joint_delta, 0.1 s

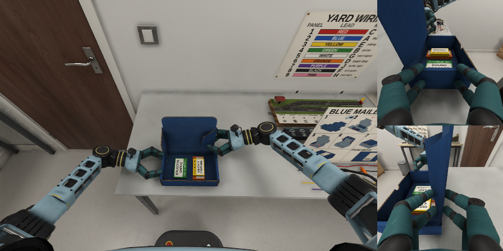R joints 33 36 -55 67 127 -62 -13, 474 -85 906, 0 93 -37, 100 1 0, 14, tips 18 -17 129, 19 13 129, -19 12 129, -19 -12 129. L joints 10 31 -27 68 114 -74 -21, 403 124 860, 0 -96 -29, -100 0 0, 60, tips 19 38 131, 19 -38 131, -19 -38 131, -19 38 131. Torso joints 811. Base. Head 1 53. Camera 123 -1 1503, 60 1 -80, 2 -100 0

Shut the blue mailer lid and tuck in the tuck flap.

R504492498494497504503492t500504500i500495499m500496499r500505499 L503498495491491504498501t497499500i500499500m500500500r500500500 T499
